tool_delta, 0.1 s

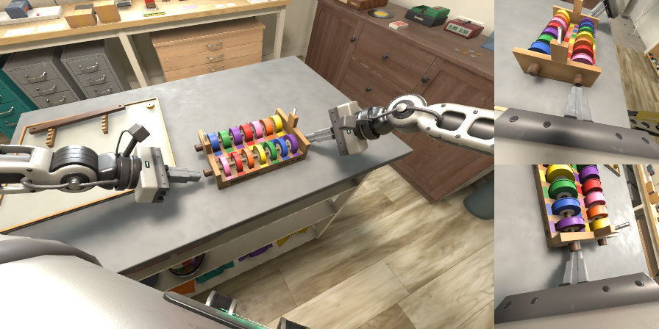R 170 385 392, -63 67 39, -30 -67 68, 0. L -121 387 270, 75 57 33, 40 0 -92, 0. Base. Head 18 52. Camera 427, 0 79 62, 100 0 0

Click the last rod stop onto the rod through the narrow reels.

L500500504500500500500 B500500500 E500500
